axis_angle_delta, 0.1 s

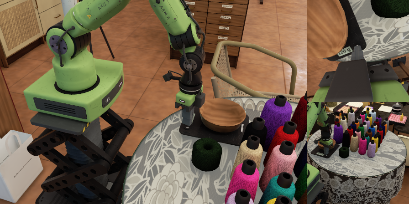R 403 14 52, 0 0 -100, -25 -97 0, 0. Camera 515 -690 636, -25 77 -59, 95 30 0

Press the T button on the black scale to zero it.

position: 0.1 0.1 -0.9
